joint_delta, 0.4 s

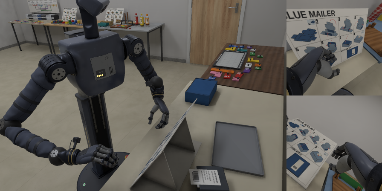R joints -16 48 -9 112 -21 20 62, 474 -213 909, 63 54 -56, 43 36 83, 25, tips 15 27 124, 21 67 126, 4 67 125, -12 67 121, -28 70 110. L joints -8 31 -19 139 26 -71 66, 377 94 882, -1 -65 -76, -97 -17 15, 31, tips 15 -24 125, 21 -69 125, 4 -69 125, -12 -70 122, -27 -72 109. Torso joints 699. Base. Camera 1055 -499 1543, -69 54 -48, 64 76 -6

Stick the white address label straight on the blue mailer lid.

R497498502501500496498501t500501501i500500500m500500500l500500500 L502498498498499499500499t500500500i500500499m500500500r500500500l500500500 B500500560
